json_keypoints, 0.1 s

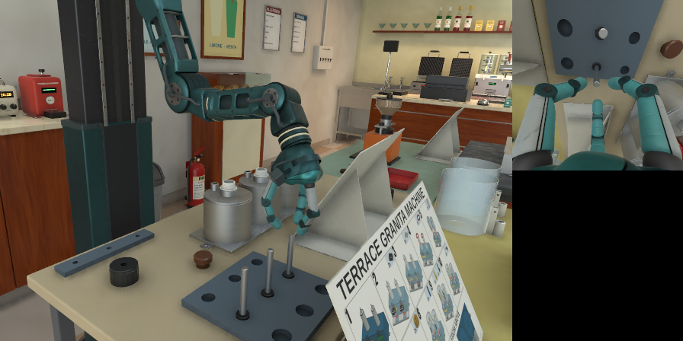R 545 -43 936, -1 0 -100, -92 38 1, 39, tips 0 -28 153, 24 14 153, -24 14 153. Base. Camera 859 -640 1246, -54 79 -29, 82 58 5
{"arm": {"points": [545.6, -43.4, 1056.2, 571.8, -54.3, 936.0, 517.5, -31.7, 936.5], "thumb": [0.0, -27.7, 152.7], "index": [24.0, 13.9, 152.9], "middle": [-23.9, 13.8, 152.7]}, "base": [0.0, 0.0, 0.000]}

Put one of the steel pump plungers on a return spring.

{"arm": {"points": [545.1, -43.0, 1055.8, 572.2, -54.2, 935.8, 517.6, -31.6, 935.9], "thumb": [0.0, -27.8, 152.7], "index": [24.1, 13.9, 152.8], "middle": [-24.4, 14.0, 152.6]}, "base": [-0.1, 0.0, 0.000]}
